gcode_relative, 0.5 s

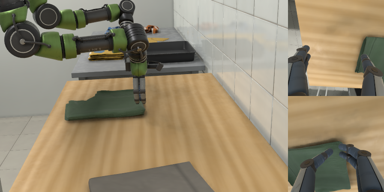R 502 -134 62, 0 -1 -100, -26 -97 1, 14, tips 0 -16 146, 12 15 146, -12 15 146. L 529 233 102, 0 -1 -100, -16 -99 1, 126, tips 0 75 146, 12 -74 147, -12 -74 147. Base. Camera 253 -1423 500, 19 93 -31, 98 -21 -5

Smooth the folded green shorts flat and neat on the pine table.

T1 G91 G1 X-0.4 Y-0.4 Z-7.0 A0.0 B0.0 C0.0 S14.0
